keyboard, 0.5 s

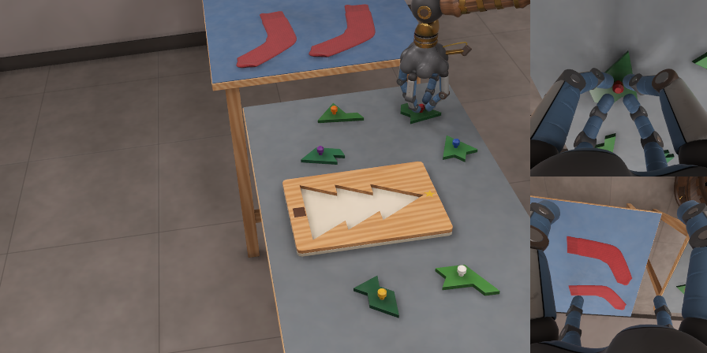R 373 813 2115, 0 100 0, -53 0 -85, 195, tips 0 -110 179, 109 0 179, 0 109 179, -109 0 179. L 333 1103 1635, 0 100 0, 78 0 -63, 27, tips 0 23 179, 24 0 179, 0 -24 179, -24 0 179. Base. Camera 1145, -5 63 78, 100 8 0

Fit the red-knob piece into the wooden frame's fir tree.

L> f9 x17 thumb 0 -9 0 index -8 0 0 middle 0 8 0 ring 8 0 0
